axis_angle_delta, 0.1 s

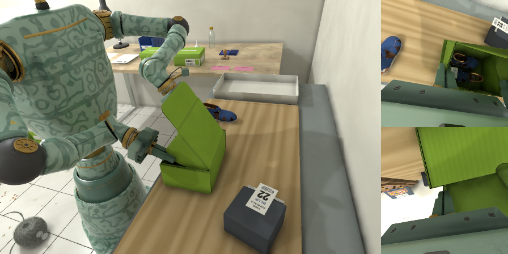R 492 -133 132, 93 -1 -35, 1 100 1, 2. L 496 61 163, 62 0 -79, 0 -100 0, 3. Base. Camera 765 -589 597, -33 76 -57, 94 34 -10

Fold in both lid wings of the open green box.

right position: -0.2 -0.1 -0.6; rotation: -0.13 -0.99 0.00 2.7; gripper: 0.4
left position: -0.4 0.0 -0.6; rotation: 0.13 -0.97 -0.20 2.5; gripper: 0.5
base: 0.0 0.0 0.0
